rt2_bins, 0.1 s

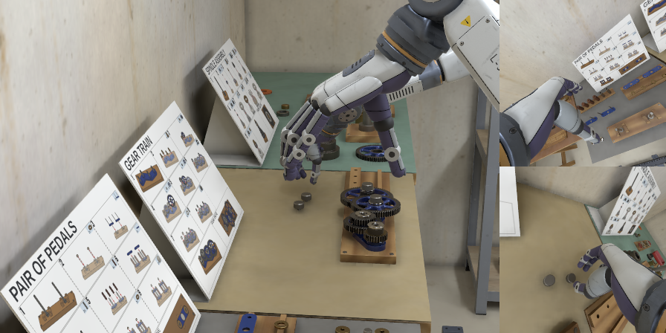R 549 -594 64, 0 0 -100, 69 -72 0, 29, tips 15 25 124, 24 69 125, 6 69 125, -10 40 66, -22 39 60. L 440 337 417, 0 0 -100, -100 0 0, 96, tips 15 12 123, 21 -106 124, 4 -106 125, -13 -107 122, -28 -104 102. Base. Camera 422 1222 727, 13 -93 -33, -99 -14 -2

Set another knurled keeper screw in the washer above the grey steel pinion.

0 128 128 128 128 128 128 176 128 128 128 128 128 128 128 128 128 128 128 128 128 128 128 128 128 128 128 128 128 0 128 128 128 128 128 128 128 128 128 128 128 128 128 128 128 128 128 128
